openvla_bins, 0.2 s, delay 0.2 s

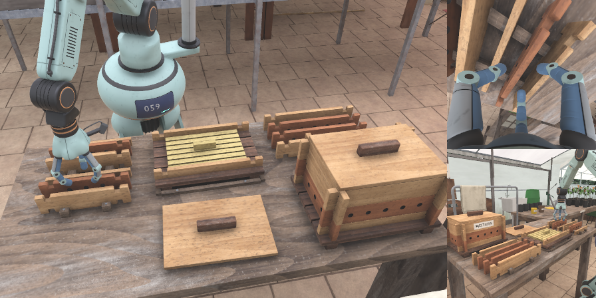R -385 70 993, 1 77 64, 17 63 -76, 59, tips 0 -38 147, 32 19 147, -33 19 146. Base. Camera 775, -1 -77 -64

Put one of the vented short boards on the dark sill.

129 133 132 128 128 128 35 128 135 128 122 125 128 134 124 128 128 128 128
